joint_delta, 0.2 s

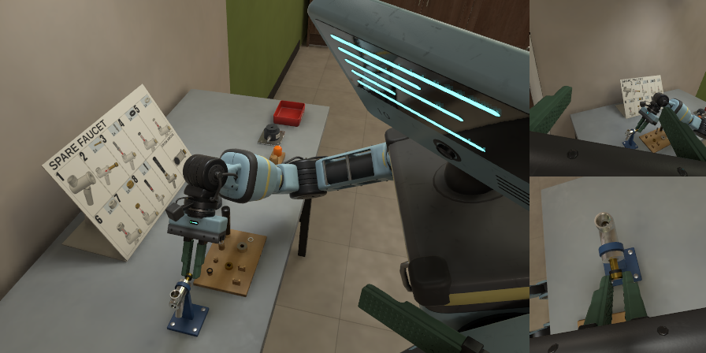R joints 71 20 -39 95 -110 91 -30, 529 -50 112, 7 57 -82, 99 -13 -1, 14. L joints 69 65 39 134 -73 85 18, 284 326 538, 80 -60 -7, -60 -79 -14, 110. Torso joints 453. Base. Camera 309 472 795, 10 -78 -62, -99 -14 1

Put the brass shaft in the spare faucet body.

R506488493491494497504494 B500500500
